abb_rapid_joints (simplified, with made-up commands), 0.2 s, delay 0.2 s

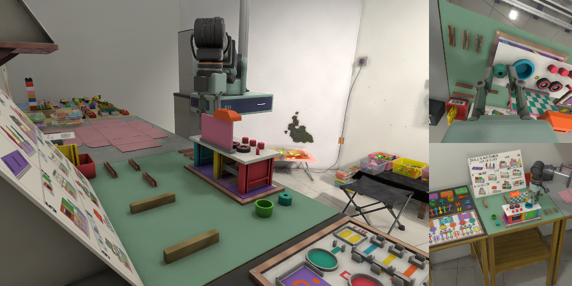R joints 41 97 68 68 0 -97 -151, 493 -391 120, 0 0 -100, 94 34 0, 31. Torso joints 564. Camera 1064 -766 269, -79 54 -28, 56 83 1
MoveAbsJ [41.4,97.1,67.8,67.7,0.0,-97.1,-151.2], v10, fine, tool0;
g_MoveTo 31.4;
Set_torso [564.0];

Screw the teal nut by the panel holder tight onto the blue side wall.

g_MoveTo 18.5;
